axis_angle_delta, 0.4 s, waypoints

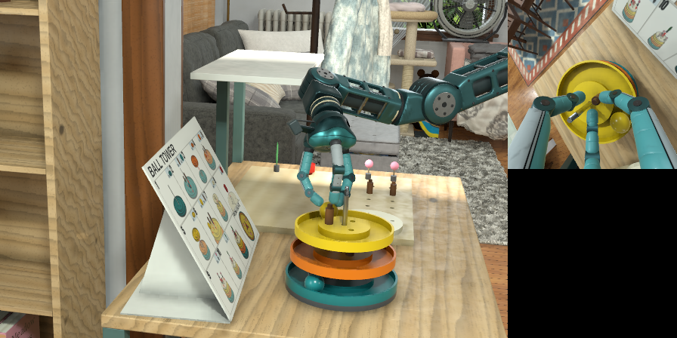R 538 434 176, -12 42 -90, 35 -83 -43, 25, tips 0 -21 152, 18 11 152, -18 10 152. Base. Camera 431 1729 585, 18 -95 -27, -98 -20 3

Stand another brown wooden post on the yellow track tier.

position: 0.0 0.0 0.9; gripper: 2.6; index: 0.0 0.0 0.0; middle: 0.0 0.0 0.0
base: 0.0 0.0 0.0
